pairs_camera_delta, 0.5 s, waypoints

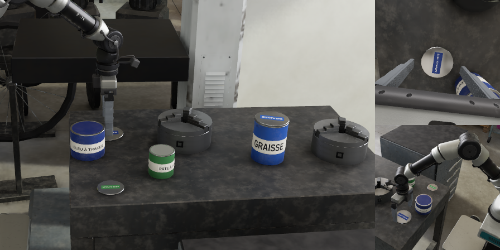R -252 -10 1971, -6 90 43, 17 43 -88, 128. Camera 900, 6 -90 -43

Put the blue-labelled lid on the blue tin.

position x=-3 y=+27 z=+14
